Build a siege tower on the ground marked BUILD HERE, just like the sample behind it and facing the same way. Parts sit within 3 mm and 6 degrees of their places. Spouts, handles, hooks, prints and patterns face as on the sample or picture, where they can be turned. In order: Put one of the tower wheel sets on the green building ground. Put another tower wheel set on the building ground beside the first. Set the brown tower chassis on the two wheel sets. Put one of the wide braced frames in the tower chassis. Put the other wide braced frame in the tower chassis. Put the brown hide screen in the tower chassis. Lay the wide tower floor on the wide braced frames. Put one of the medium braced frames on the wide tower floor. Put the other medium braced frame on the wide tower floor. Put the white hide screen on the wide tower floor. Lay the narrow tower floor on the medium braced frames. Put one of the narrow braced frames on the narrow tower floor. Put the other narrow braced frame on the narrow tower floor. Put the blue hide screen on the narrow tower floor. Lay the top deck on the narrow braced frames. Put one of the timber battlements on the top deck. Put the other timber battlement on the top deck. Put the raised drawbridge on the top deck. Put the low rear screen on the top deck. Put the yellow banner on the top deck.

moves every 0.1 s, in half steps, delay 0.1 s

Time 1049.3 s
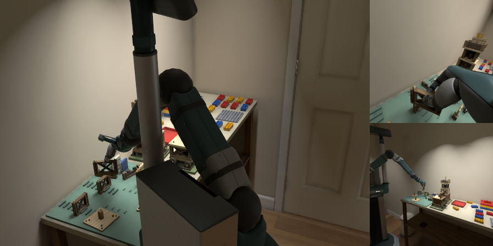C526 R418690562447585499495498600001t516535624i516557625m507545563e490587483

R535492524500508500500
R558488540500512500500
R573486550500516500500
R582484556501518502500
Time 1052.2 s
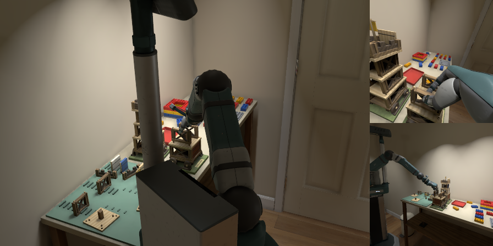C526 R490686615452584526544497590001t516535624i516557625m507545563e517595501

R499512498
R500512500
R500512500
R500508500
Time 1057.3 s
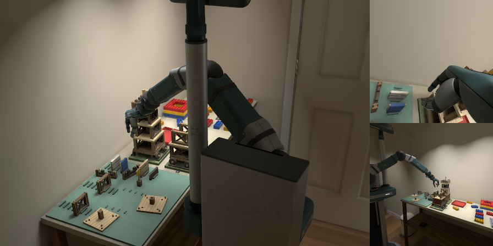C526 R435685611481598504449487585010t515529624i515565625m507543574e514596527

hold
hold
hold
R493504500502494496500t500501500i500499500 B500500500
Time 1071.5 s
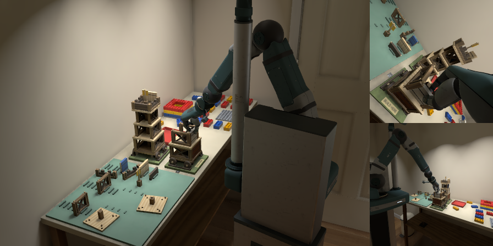C526 R501690620513596525409502542001t516535624i516557626m507545563e563573555

Rt499491500i499510499m500497504
Rt499495500i499506500m500499507
Rm500500504
Ri500500501m500500503
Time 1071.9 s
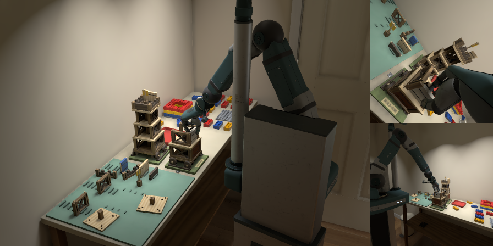C526 R501690620513596525409502542013t515526624i515567625m507543567e563573555

R502498499m500500502
R502488499
R500472500m499500502
R497458499498500501500m499500502
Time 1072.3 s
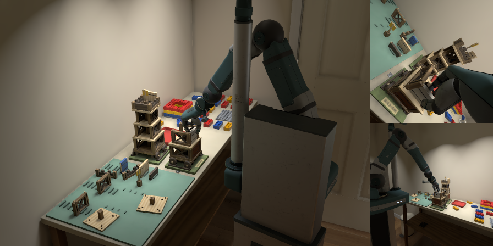C526 R501689620513596525409502542013t515527624i515567626m507543570e564573554

R493448495497502502500m500500502
R477460484492508507500m500500502
R450484467486514515500m500500502
R433508456482520520500
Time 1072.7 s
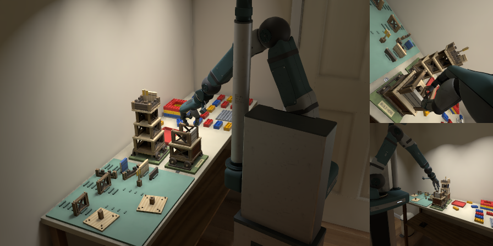C526 R499680618512597522410501544013t515527624i515567626m506543572e567570550

R428518452478522522500m500501502
R437516456482518520500m500501501
R452512466486514515500
R469508479492508510500
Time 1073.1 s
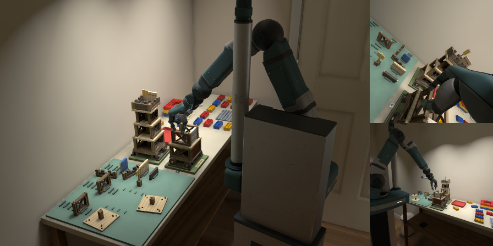C526 R485683608500600508418496557013t515527624i515567626m506543574e561572550

R485504490496504505500
hold
hold
hold
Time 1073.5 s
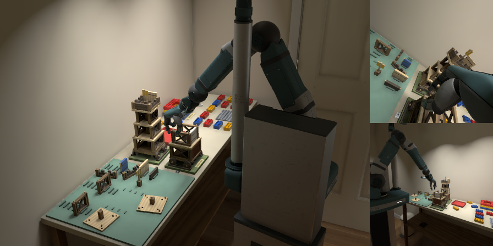C526 R481684606496600504421494561013t515527624i515567626m506543574e559573550

hold
B500500501
B496500508
B490500522
B483499538
R497500495 B478499553
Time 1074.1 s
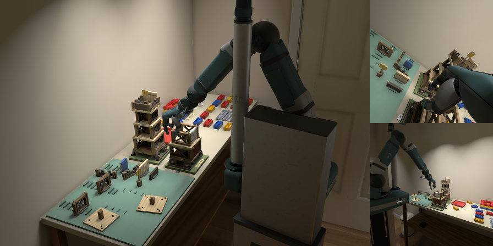C526 R478684602495600503419494559013t515527624i515567626m506543574e557573548

B473498563
B470498570
B468498572
B469498571
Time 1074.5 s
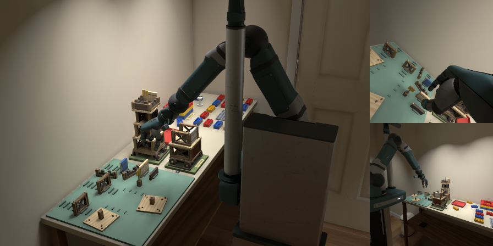C526 R458684572495600502410494543013t515527624i515567626m506543574e546573533

R502498499 B471498568
B474498560
B478499548
R501500502 B485499534
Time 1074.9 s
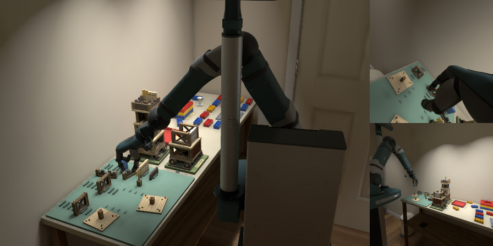C526 R442684535495600502403494524013t515527624i515567626m506543574e536573515

B492499518
hold
R501500502
hold
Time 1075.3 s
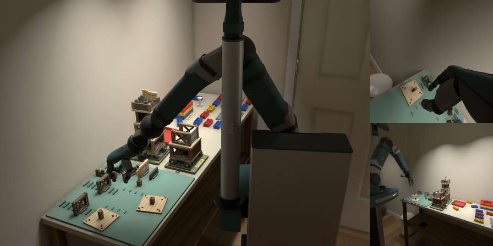C526 R439684522495600501402494518013t515527624i515567626m506543574e534573508

hold
hold
R488512503496506500500 B500500500
R474526506490514503500
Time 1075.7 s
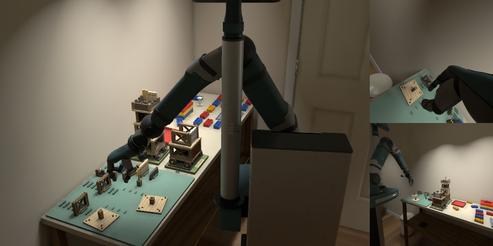C526 R439684522495600501402494518013t515527624i515567626m506543574e534573508

R458542508484522505500
R447552508478526506500
R441558509476528507500
R442562511477530509500
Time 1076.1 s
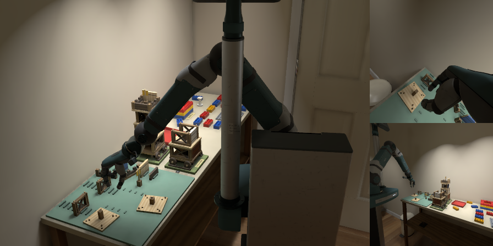C526 R430692523492599491406495532013t515527624i515567626m506543574e525579510

R446566511479528508500
R455568510481522507500
R474562506489514504500
R490548503
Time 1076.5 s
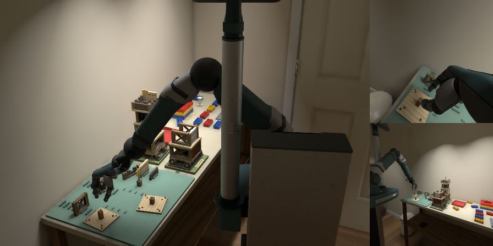C526 R419705525484596478414498551013t515527624i515567626m506543574e512591513

R501526502
R501508502
hold
hold
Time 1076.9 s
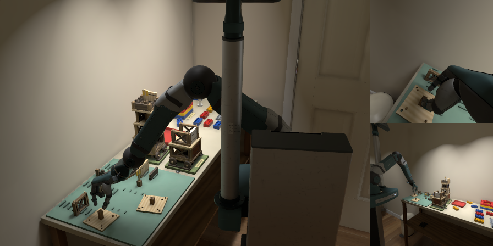C526 R417712525483596477415498553013t515527624i515567626m506543574e508596514

R500512500
R500524500
R500530500
R500532500
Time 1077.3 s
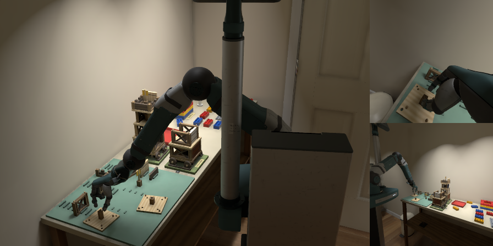C526 R417715525483596477415498553013t515527624i515567626m506543574e507598514

R502530499
R502526499
R500516500
hold
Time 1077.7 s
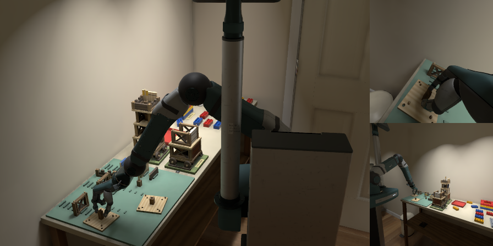C526 R417721525483596477415498553013t515527624i515567626m506543574e504602515

hold
hold
Rt500503501i500493500
hold
Rt500504500i501493499
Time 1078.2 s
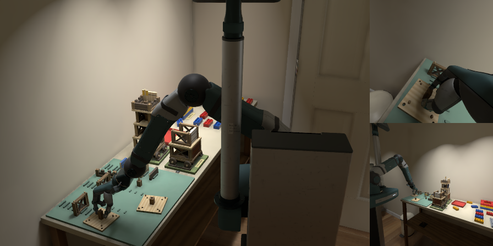C526 R417722525483596477415498553011t515528624i515564626m506543574e504602515

Rt500505500i501493500
Rt500505500i501494500
Rt500505500i501494500
Rt500503499i500496498
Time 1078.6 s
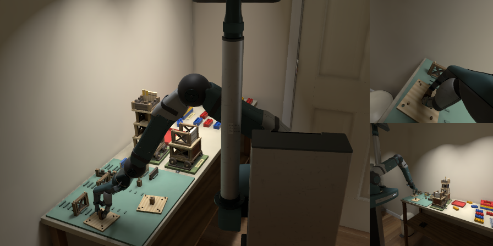C526 R417722525483596477415498553004t515532625i516558627m506543574e504602515

Rt501507498i501492497m500500498
Rt501510496i502489495m500500497
Ri502490496m500500497
R500492500t501511497i502489497m500500497
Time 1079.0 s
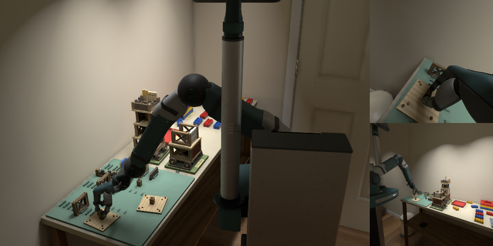C526 R417722525483596477415498553003t515532624i516556625m506544572e504602515

R500478500m500500497
R504460500m500500497
R509448499
R522438499500502500500i501489496m500500497
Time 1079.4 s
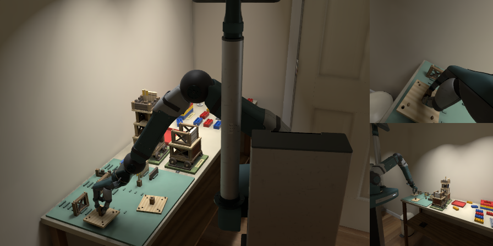C526 R418716525483596477415497553003t515532624i516556626m506544568e506599515

R540428497
R555422495500502500500
R562420496m500500497
R564420495500502500500
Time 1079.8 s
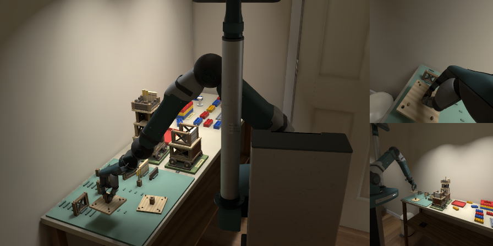C526 R427701524482596477416497554003t515532624i516556626m506544566e516587513

R564420495
R564418495499502498500m500501498
R564418495499502498500
R564420495499502498500
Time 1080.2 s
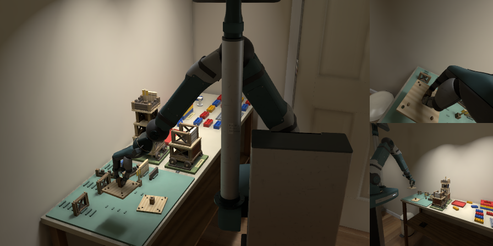C526 R440684524481595477417497555003t515532624i516556626m506545563e533574510

R562424496
R554434496499502498500
R537452497
R522472499
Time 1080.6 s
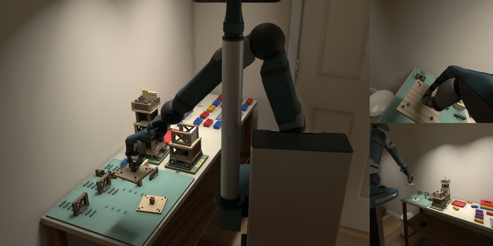C526 R452669523481595477418497557003t515532624i516556626m506545562e552565506

R509488499
R502496499500500500500
hold
R500500500
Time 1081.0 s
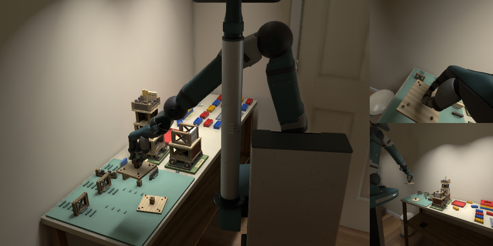C526 R454667523481596477418497557003t515532624i516556626m506545562e557564505

B500500496
B500500483
B500500466
R501500502 B500500449
B500500438
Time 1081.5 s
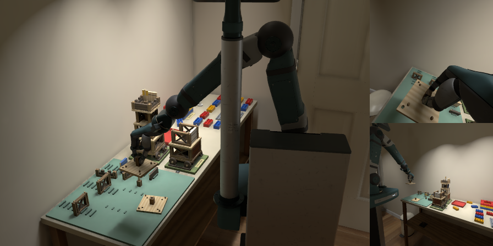C526 R456667528480596478420497560003t515532624i516556626m506545562e558564506

R501498502 B500500432
B500500433
B500500440
B500500452
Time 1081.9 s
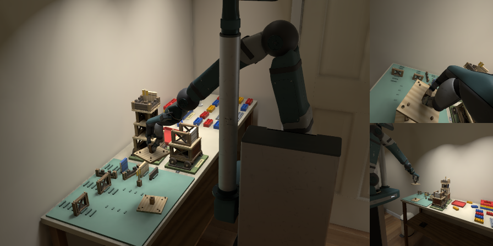C526 R466667550476596482433497575003t515532624i516556626m506545562e562564508

B500500468
R499500498 B500500485
B504500500
B511500508
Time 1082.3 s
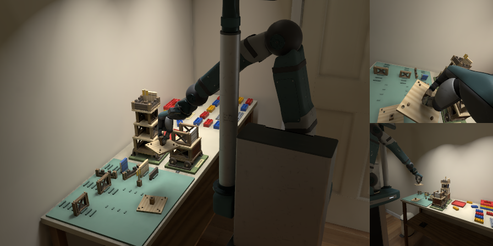C526 R473666561475596485442497581003t515532624i516556626m506545562e565564509

B520500514
B529501519
B537501525
R500500500 B544501528
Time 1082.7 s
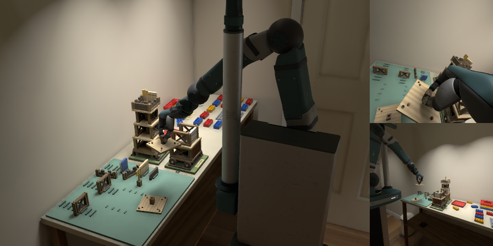C526 R474667564475596484439497579003t515532624i516556626m506545562e567564515

R500500500 B551501531
R500500500 B557502536
B562502539
B566503540
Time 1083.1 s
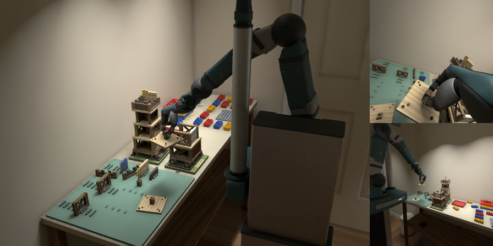C526 R477667573477596482432497573003t515532624i516556626m506545562e574564534

B569503542
B571503544
B572503543
B572503544
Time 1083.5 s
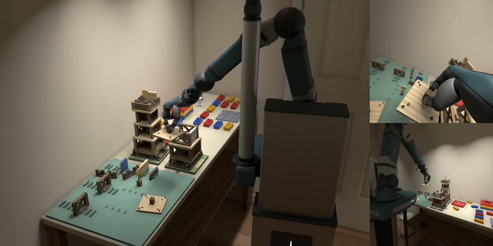C526 R479667587479596479423497564003t515532624i516556626m506545562e580564560

B571503543
B568503541
B564503539
B559502536
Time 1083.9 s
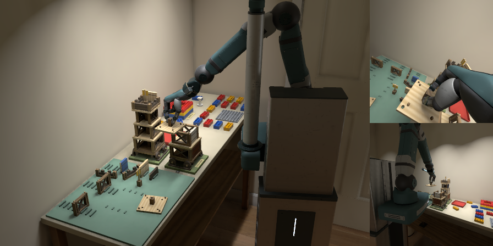C526 R479667601482595476415497553003t515532624i516556626m506545562e583564587

B555502532
B548502529
B541501525
B533501519
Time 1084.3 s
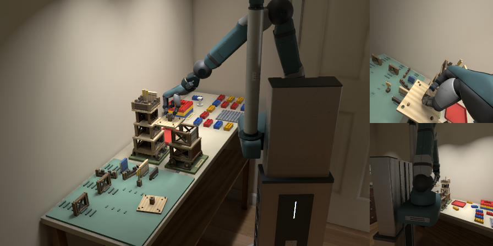C526 R478667612485595474410497544003t515532624i516556626m506545562e583564609

B525501515
B516501510
B507501504
R502500499
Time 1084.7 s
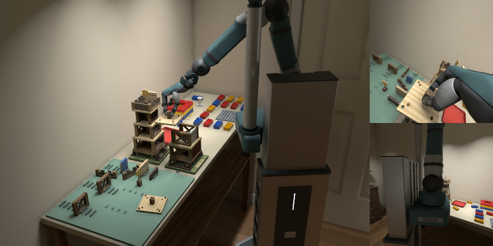C526 R477667618486595474408497540003t515532624i516556626m506545562e582564620

Rt503511497
hold
hold
R515502505 B500500500
